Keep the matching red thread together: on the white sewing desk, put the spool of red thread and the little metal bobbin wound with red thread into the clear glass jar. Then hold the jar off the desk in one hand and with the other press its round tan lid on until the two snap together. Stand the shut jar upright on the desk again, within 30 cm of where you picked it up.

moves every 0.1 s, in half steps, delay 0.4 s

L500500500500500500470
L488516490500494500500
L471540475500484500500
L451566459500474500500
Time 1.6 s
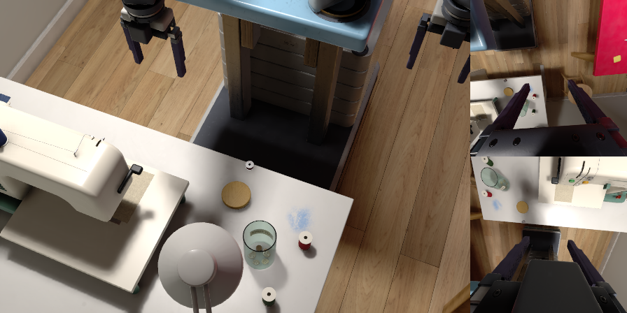C560 R455699414500600500408500539080e459602479 L581694402500600500592500461080e547599460

L436586447500466500500
L427596441500460500500
L422602436498458500500
L420604437498456500500
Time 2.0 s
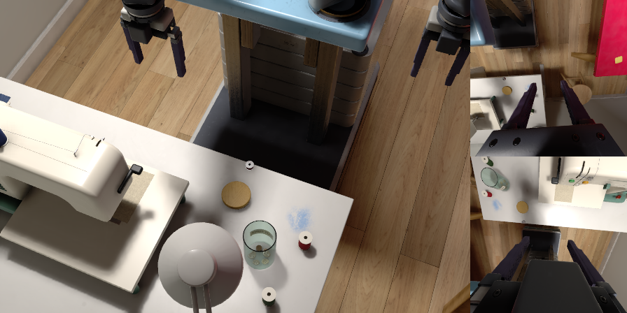C560 R455699414500600500408500539080e459602479 L578697400500600500594500465050e548599458

L420604435498456500500
L420604437498456500500
L421604434498458500500
L421604434498458502500
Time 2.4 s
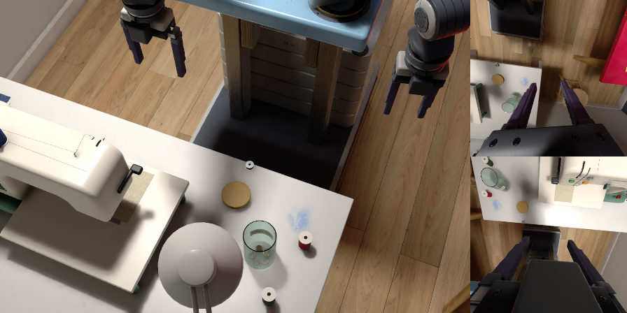C560 R455699414500600500408500539080e459602479 L567713391500600501599500486050e551601446

L421604434498458502500
L421604434498458500500
L421606434498456500500
L422604436498458500500
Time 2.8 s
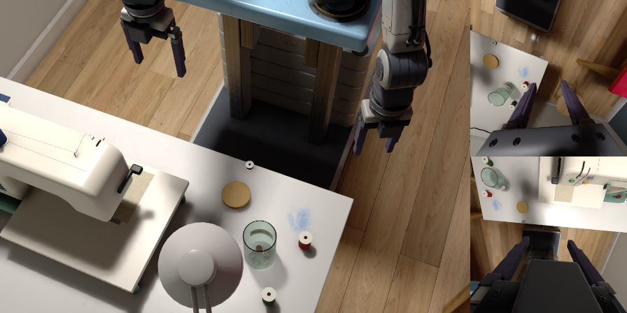C560 R455699414500600500408500539080e459602479 L553731379500600501599499512050e549609423

L422602436498458500500
L427594441498462500500
L434586446498464500500
L444574456498470502500
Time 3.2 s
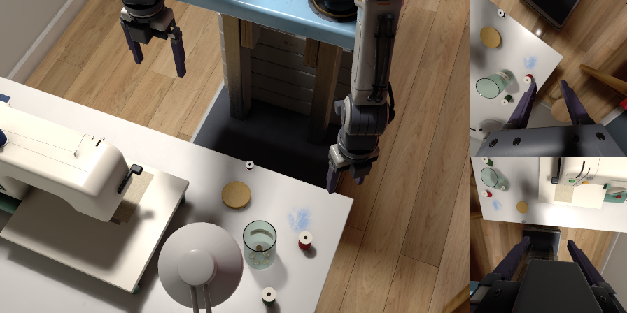C560 R455699414500600500408500539080e459602479 L542746370500600501594499533050e544618410

L456560464498476502500
L468542474498482502500
L483524485500490500500
L491510494
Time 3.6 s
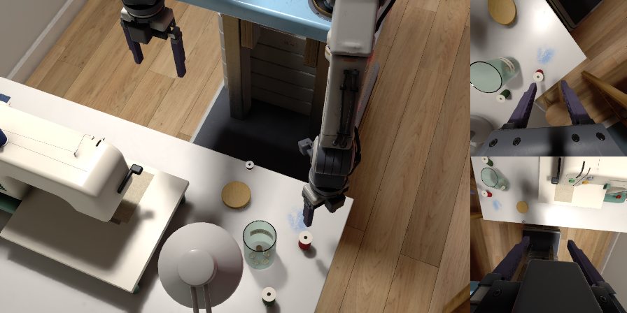C560 R455699414500600500408500539080e459602479 L531761361501600500585499552050e536632398

hold
hold
hold
L500518502
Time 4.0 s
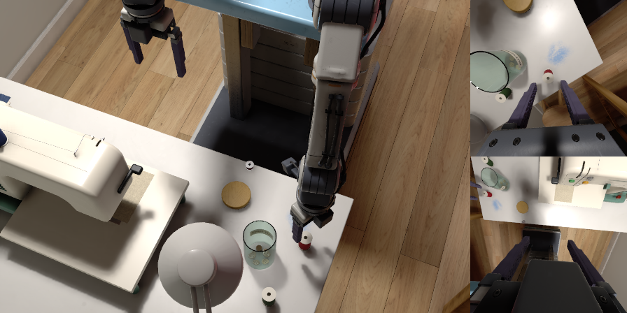C560 R455699414500600500408500539080e459602479 L526768357500600500580500560050e532640393

L500536502
L501548504
L500550502
L500542502
L500536500
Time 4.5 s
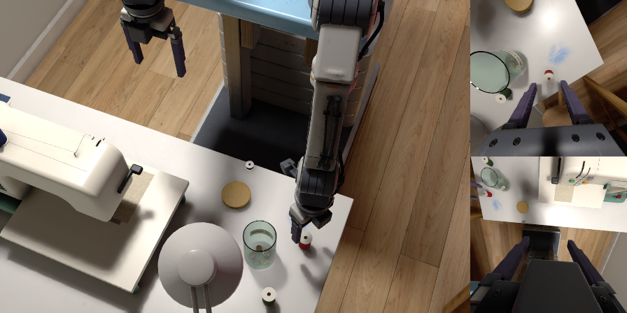C560 R455699414500600500408500539080e459602479 L525768357500600500580500560050e532641393

L500522500
hold
L500504500
hold
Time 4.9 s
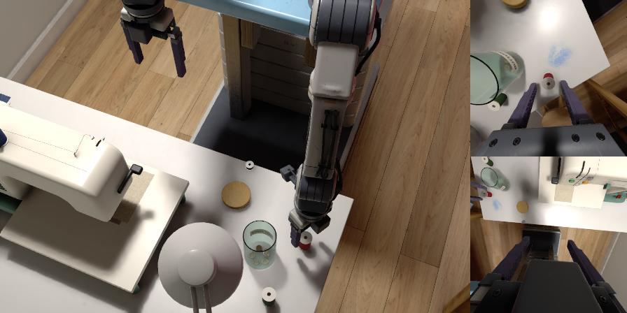C560 R455699414500600500408500539080e459602479 L525776357500600500580500560050e531647390

hold
hold
L500500500500500500470
hold
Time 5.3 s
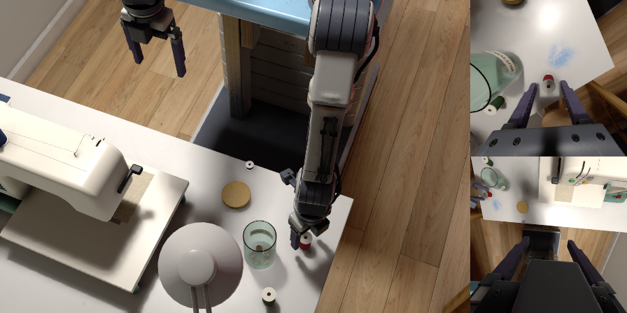C560 R455699414500600500408500539080e459602479 L525779357500600500580500560050e531649389

hold
hold
L500482500500496500500
L500454500500490500500
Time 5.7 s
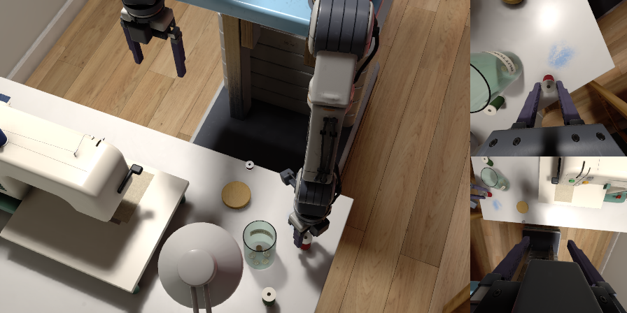C560 R455699414500600500408500539080e459602479 L525779357500600500580500560029e531649389

L500420500500484500500
L500394500500478500500
L496378501500474500500
L489372498500472500500
L475376495500470500500
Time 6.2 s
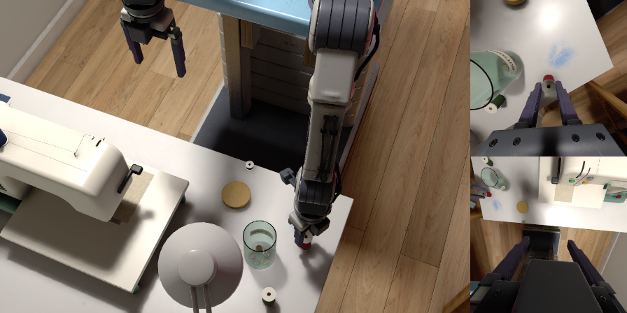C560 R455699414500600500408500539080e459602479 L525777357500600500579500561029e531647389

L453386491500466500500
L430410486500464500500
L408440480500466500500
L400474479500470500500
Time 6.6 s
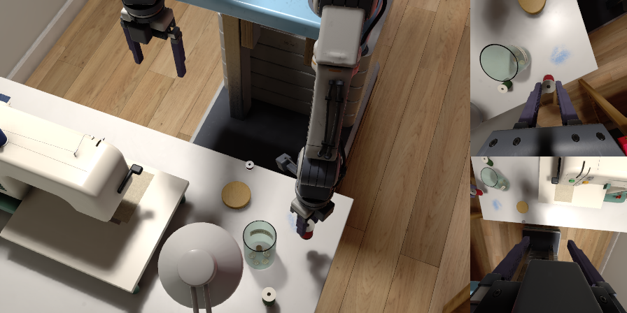C560 R455699414500600500408500539080e459602479 L525759357500600500570500571029e533634397

L404500479500474502500
L423518483500476502500
L447530488500478502500
L468532494500482500500
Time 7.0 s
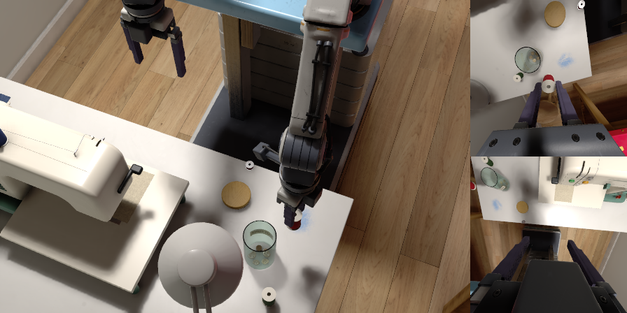C560 R455699414500600500408500539080e459602479 L513742354500600500554500584029e527627404

L483522497
hold
hold
hold
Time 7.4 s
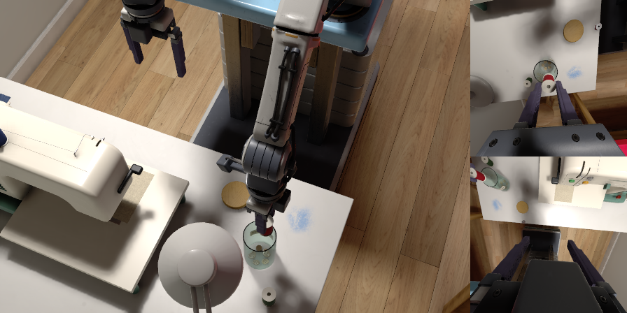C560 R455699414500600500408500539080e459602479 L502744352500600500543500590029e522631402

hold
L500522500
L500542500
L500564500
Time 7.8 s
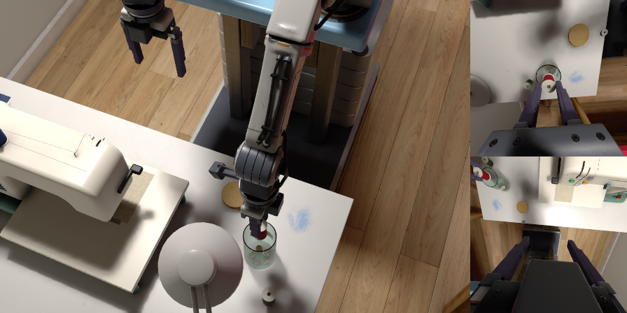C560 R455699414500600500408500539080e459602479 L500747352500600500539500592029e520633401

L500574500
L500576500
L500574500
L500562500
L500548502
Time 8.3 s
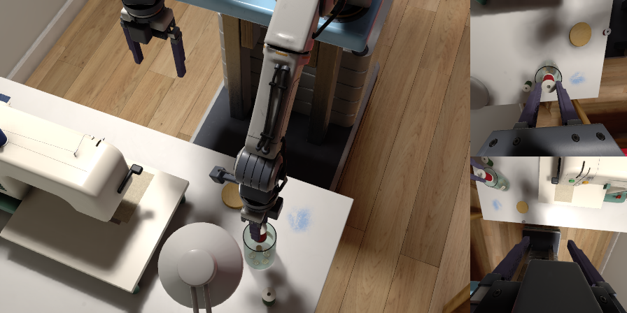C560 R455699414500600500408500539080e459602479 L500752352500600500539500592029e519636399

L500530500
hold
hold
hold
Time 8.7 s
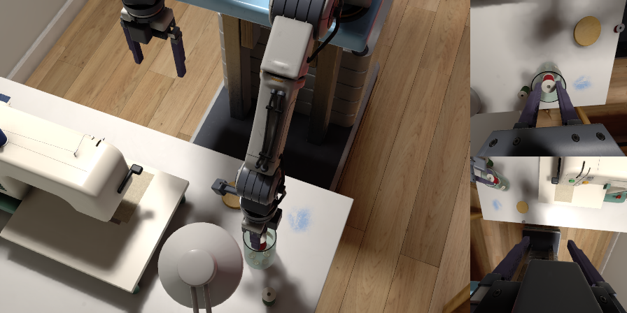C560 R455699414500600500408500539080e459602479 L500764352500600500539500592029e518644395

hold
R508514500500498500460 L500500500500500500510
R516530499500496500460 L500494500500500500507
R526548497500496500467 L500464500
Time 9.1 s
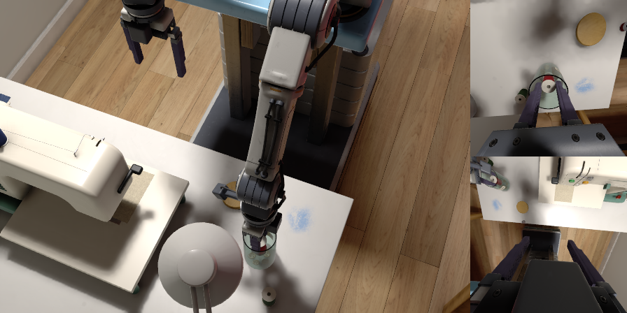C560 R455699414500600500408500539080e459602479 L500768352500600500539500592029e517647394

R532556496500494500500 L502428500
R536564495500494500500 L508394500
R540568496500492500500 L516382501501500504500
R540572494 L517408503505496515500
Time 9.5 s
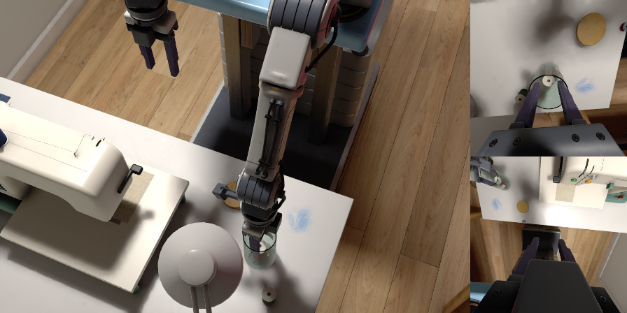C560 R456702414500600500408500538040e459602478 L500768352500600500539500592036e517647394

R540572496500492500500 L513446504508494529500
R540572494 L509478502510492539500
R540572496500492498500 L508494500511490545500
R540572496498492498500 L508498500512488549500
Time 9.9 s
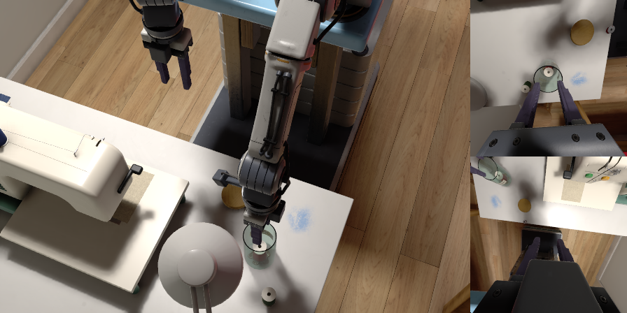C560 R462712413500600500406500535036e460604472 L502752351499600500539501592036e520637399

R540572494498492498500 L508502498512488549500
R540572494500492500500 L510504498510488549500
R540572494500494500500 L512506498510488549500
R540572494500494500500 L512506498510488551500
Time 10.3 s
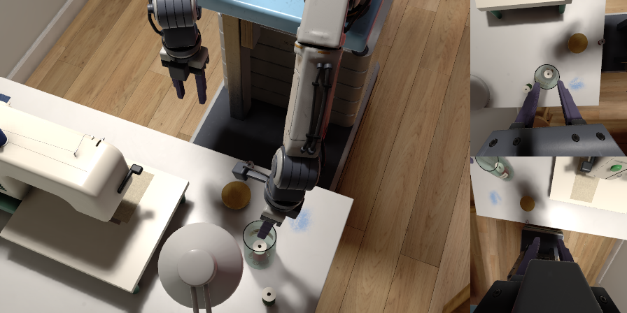C560 R468723412500600501405500531036e463607464 L503748352479598505534503594036e528633399

R540570496500494500500 L512508500510490551500
R540570496500492500500 L512508498510490549500
R540572496498492500500 L512508498510490549500
R540572494498492498500 L512508498510488549500
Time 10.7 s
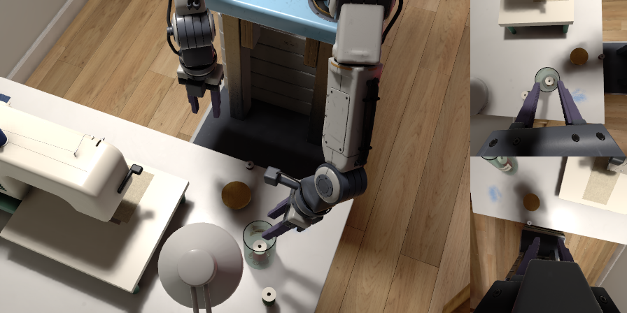C560 R475737411500600500404500527036e468613453 L505748352450586509526505597036e540637394

R540572494500492498500 L512508498510488549500
R540570494500492498500 L512510500512488549500
R540570496500492500500 L510510498512488549500
R538566494 L510510498512488549500
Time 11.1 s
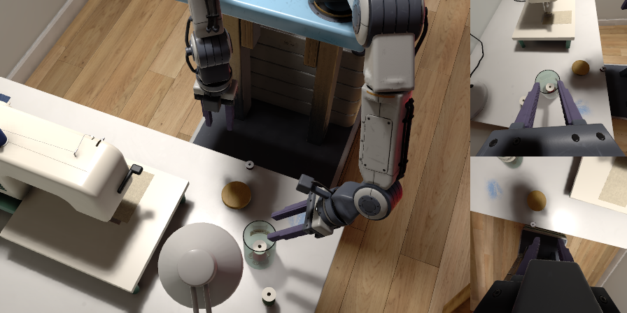C560 R481747410500600500403499524036e472619447 L507750352431571510520506598036e548644390

R536564497500494500500 L510514498510488549500
R532558496 L514528499509490543500
R530552496500494500500 L518548500507492533500
R526546497 L518570500504496522500
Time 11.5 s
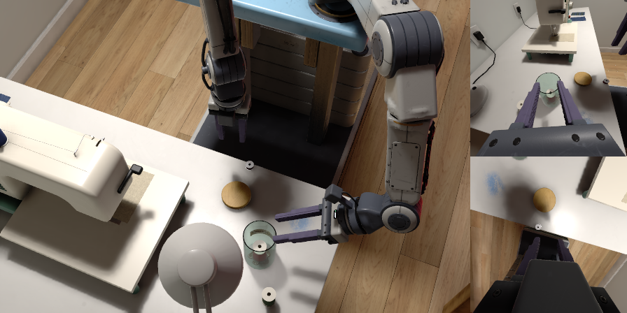C560 R488759409500600500402500519036e479629439 L509751351412547508511503599036e558660385

R522540498500496500500 L514584499
R520536498500496498500 L508584500
R516530499 L504574501
R512520498 L502550500
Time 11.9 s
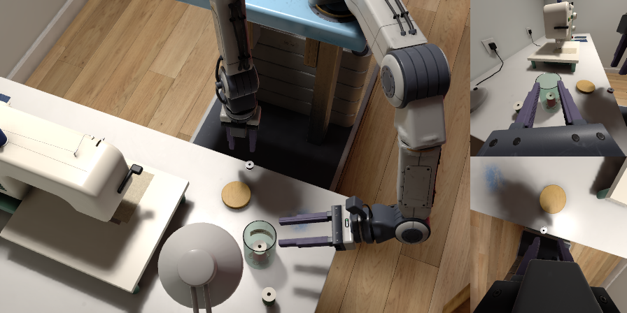C560 R492767409500600500401500516036e482635435 L511756351404529506506501600036e563672383

hold
L500510500
hold
hold
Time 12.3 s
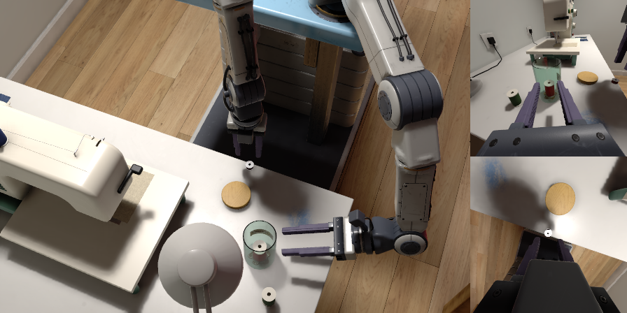C560 R495773408500600500401500515036e485640433 L512769351403525506506500600036e565688383

hold
L500500500500500500540
L500500500500500500540
L500500500500500500540
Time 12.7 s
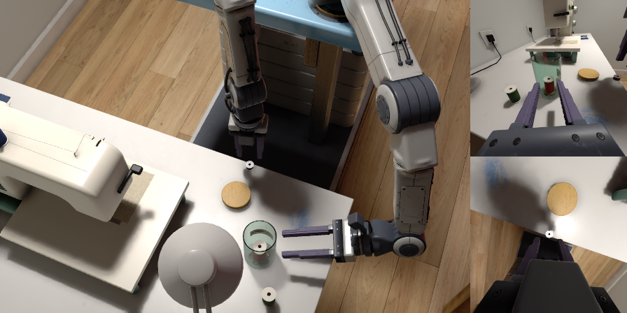C560 R496774408501600500401501514036e486641432 L512771351404526505506500600036e565692384

L500500500500500500515
hold
hold
R500512500 L496500501
R498534500 L488502500
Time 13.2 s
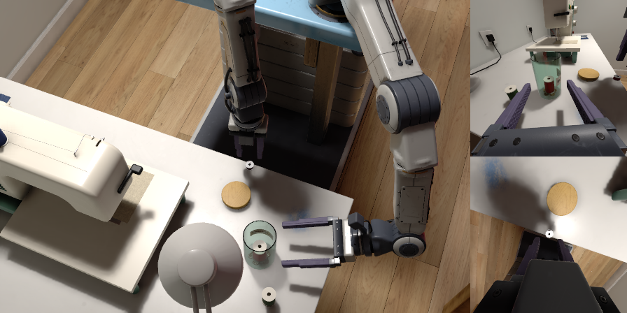C560 R496774408501600500401501514036e486641432 L512771351404526505506500600076e565692384

R498552500 L478504502
R498562500 L468508502
R500558500 L460510502
R500550500 L454514503
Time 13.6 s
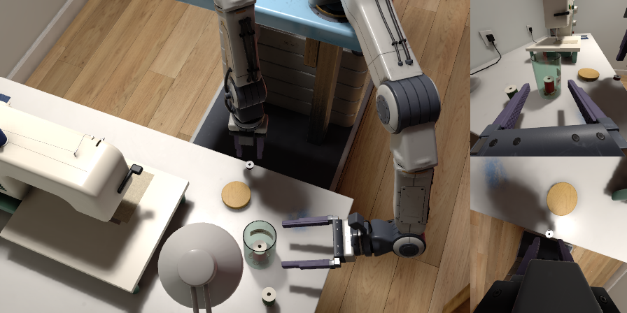C560 R496774408501600500401501514036e486641432 L512771351404526505506500600080e565692384

R500536500 L449514502
L448514504
R500510500 L449512502
L454512503
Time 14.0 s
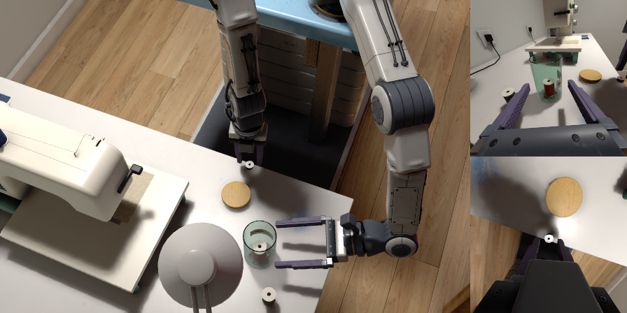C560 R496784408500600500401500514036e488651428 L507772351404526505506500600080e561692383

L460510502
L466510503
L474506501
L484504501
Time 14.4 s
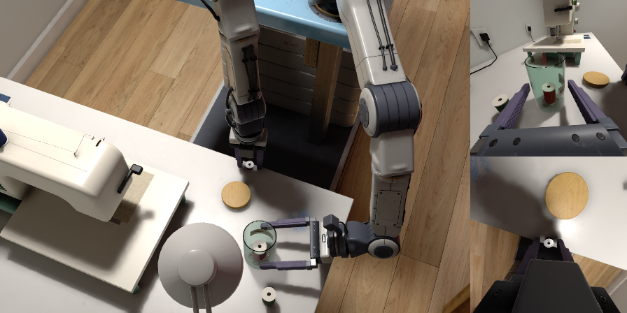C560 R496787408500600500401500514036e488653427 L500775352404526505506500600080e557693382

hold
hold
hold
R500500500500500500476 L500500500500500500470
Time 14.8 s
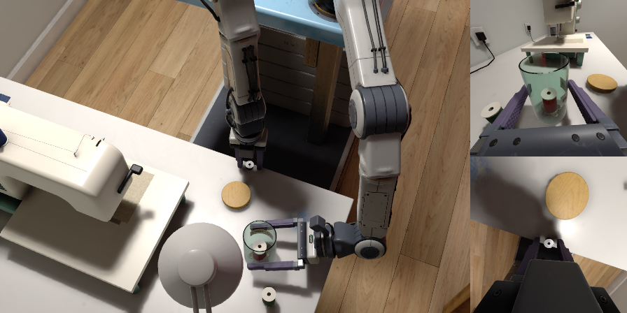C560 R496788408501600500401501514036e488653427 L494776352404526505506500600080e552694382

hold
hold
hold
R500494500 L500496502
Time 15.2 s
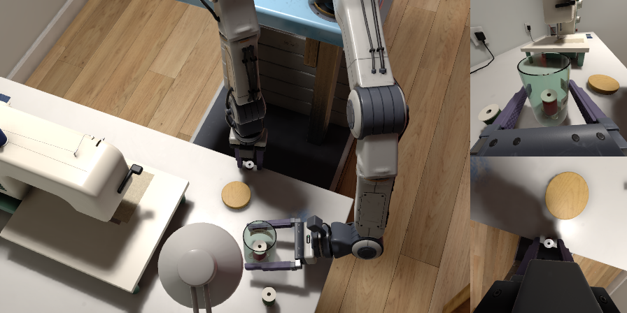C560 R496788408501600500401500514036e488653427 L493776352404526505506500600080e552695382

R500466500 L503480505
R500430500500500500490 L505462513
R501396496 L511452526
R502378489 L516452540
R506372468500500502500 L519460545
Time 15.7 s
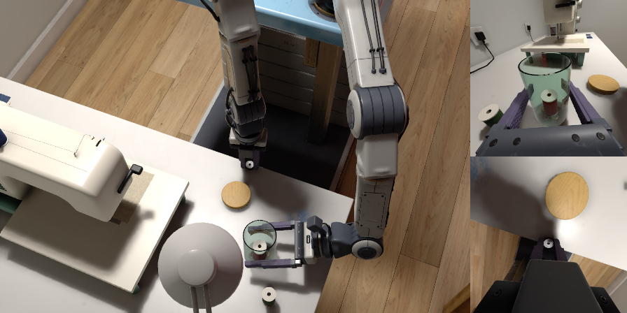C560 R496788408501600500401500514019e488653427 L493776352404526505506500600070e552695382

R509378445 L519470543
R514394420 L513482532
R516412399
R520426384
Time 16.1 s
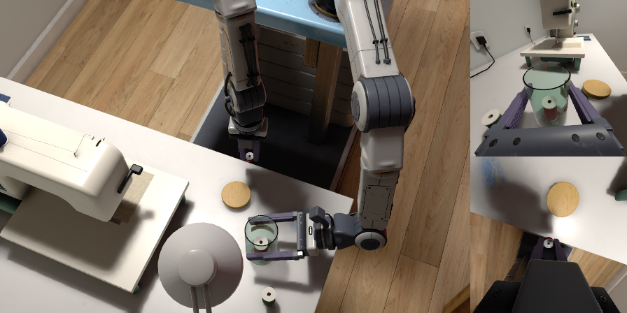C560 R496771407501600500401501514019e485638434 L495769356404526505505500600071e554684381

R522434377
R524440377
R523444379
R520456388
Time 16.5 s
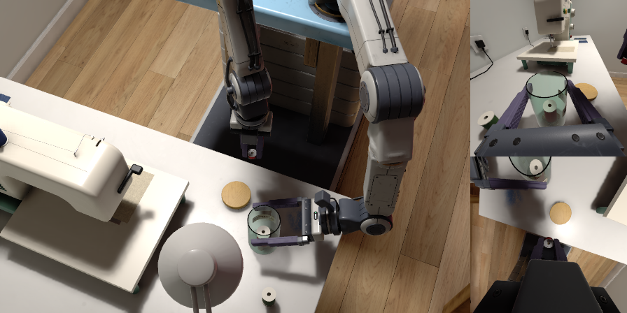C560 R498756397500600500401500514019e483633437 L497766361404526505505500600072e555681381

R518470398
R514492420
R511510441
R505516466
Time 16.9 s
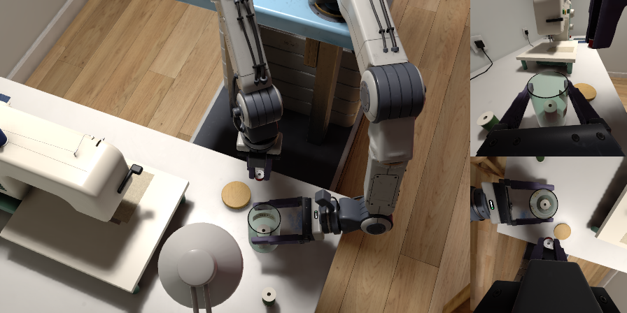C560 R501746377500600501401500514019e483639433 L497766361404526505506500600068e555680381

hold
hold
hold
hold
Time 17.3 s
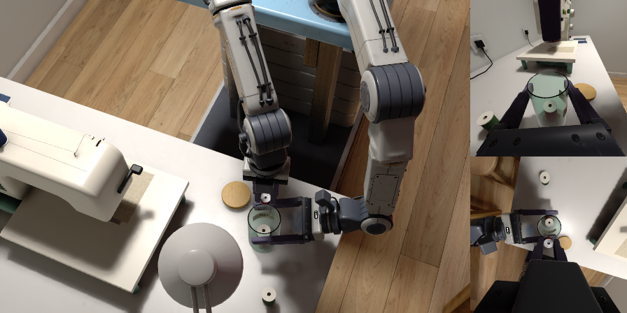C560 R504743363500600501401500514019e483650427 L497766361404526505506500600068e555680381

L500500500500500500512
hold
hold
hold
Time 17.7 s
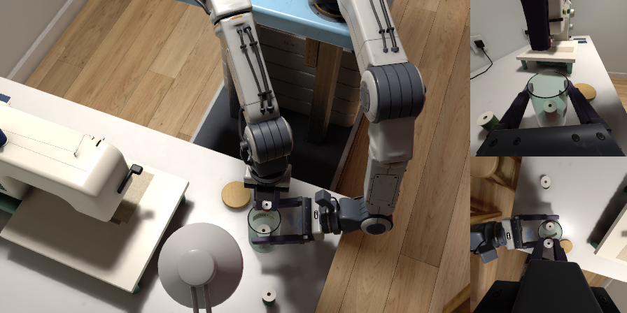C560 R504745361500600500401500514019e484653426 L497766361404526505506500600068e555680381

L500504500
L496524501
L494546501
L492556502
L492552502
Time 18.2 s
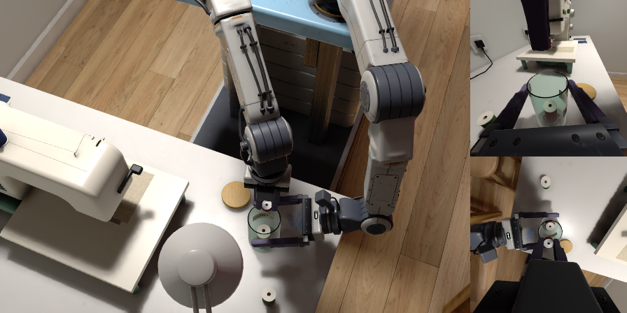C560 R504745361500600500401500514019e484653426 L497766361404526505506500600080e555680381

L494536501
hold
hold
hold
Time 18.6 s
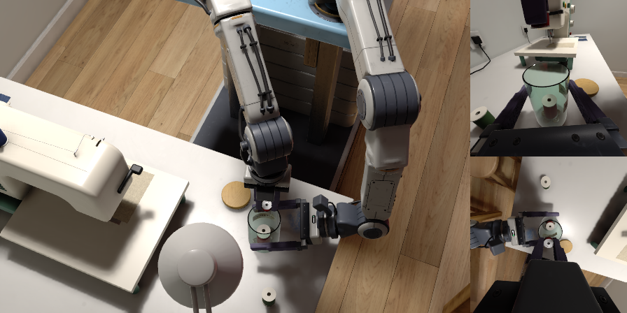C560 R504745361500600500401500514019e484653426 L496773361404526506506500600080e555686381

hold
L500500500500500500470
hold
hold
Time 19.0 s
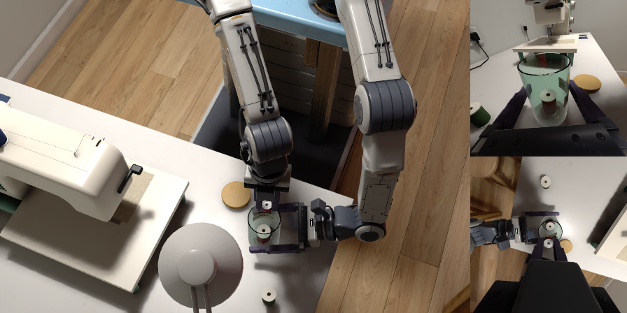C560 R504745361500600500401500514019e484653426 L495776361404526505506500600080e554691382

hold
L500496500
L502480500
L506460499
L508444498
L508442500
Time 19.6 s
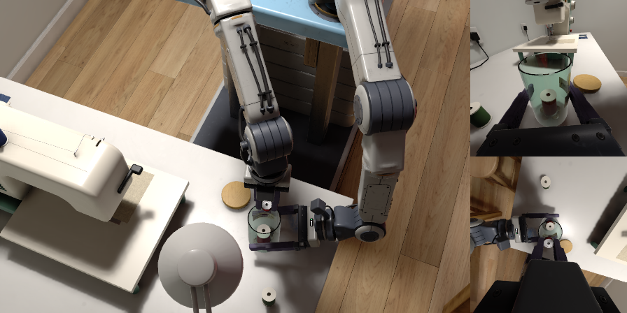C560 R504745361500600500401500514019e484653426 L495776361404526506506500600068e554691382

L506456501
hold
hold
hold
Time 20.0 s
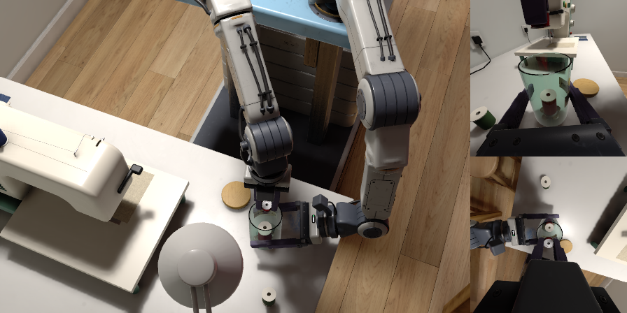C560 R504745361500600500401500514019e484653426 L496771361404526505505500600068e555686381

hold
hold
R498518500
R498538500
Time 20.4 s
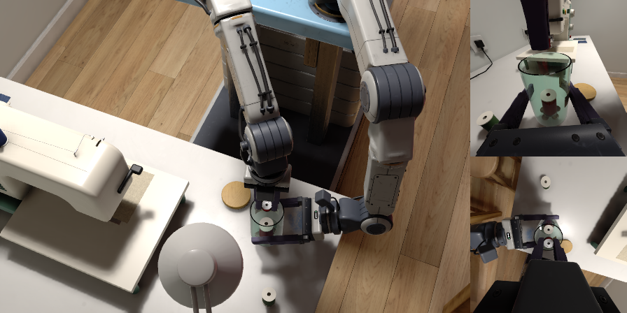C560 R504745361500600500401500514019e484653426 L497766361404526505506500600068e555681381

R496560501
R498568500
R500570500
R500564500
R500554500
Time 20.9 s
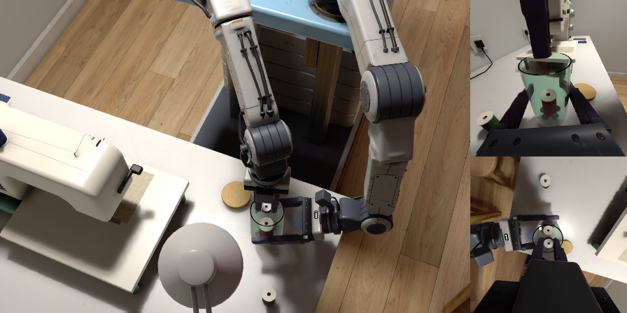C560 R504748361500600500401500514019e484654425 L497766361404526505506500600068e555681381

R500542500
R500528500
hold
hold
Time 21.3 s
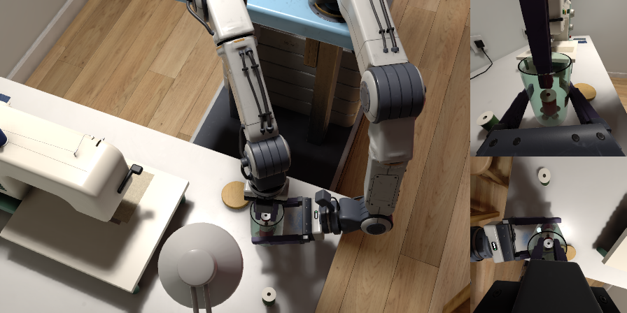C560 R504760361500600500401500514019e484662423 L497766361404526505506500600068e555680381

hold
hold
R500500500500500500510
R500500500500500500506
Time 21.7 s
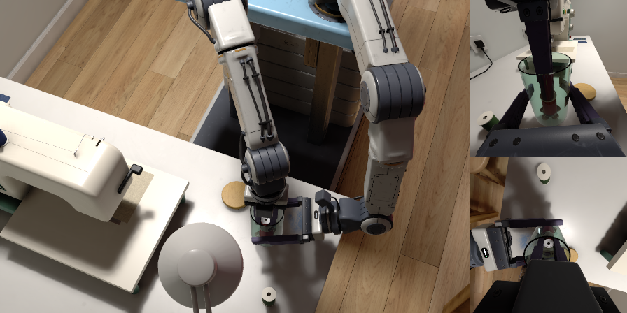C560 R504764361500600500401500514019e484665422 L497766361404526505506500600068e555681381

hold
hold
R500480500
R500446500
R500406500
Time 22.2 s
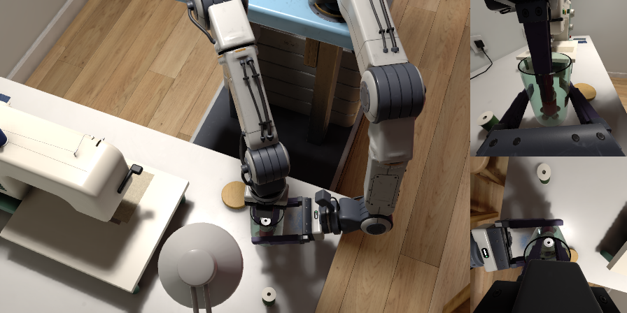C560 R504764361500600500401500514025e484665422 L497766361404526505506500600068e555681381

R500376502
R489374518500496500500
R474388544500490500500
R454428575500482500500
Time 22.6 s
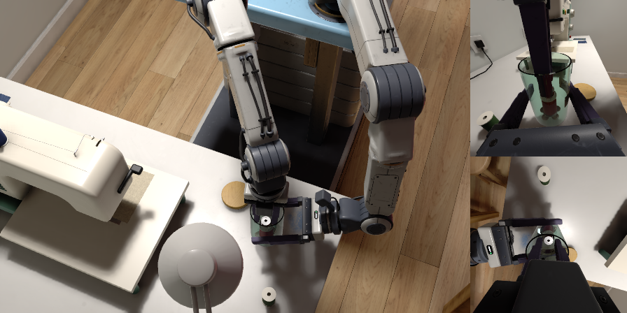C560 R504759361500600500401500514025e484663423 L497766361404526505506500600068e555681381

R438476598500474500500
R434524607502468500500
R435562605502464500500
R447592590502470502500
